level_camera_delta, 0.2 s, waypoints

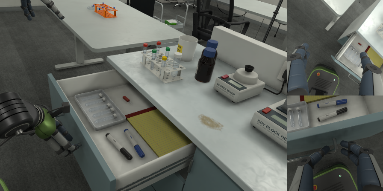R -165 513 494, 49 84 23, 42 0 -91, 27, tips 0 -22 146, 12 22 147, -12 21 147. L -347 272 904, 31 89 32, 91 -18 -38, 126, tips 0 75 145, 12 -74 147, -12 -74 147. Camera 590, 6 55 83, 99 -10 0

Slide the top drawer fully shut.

R505513503500500500501t500500500i500501500m500500500 L500500500
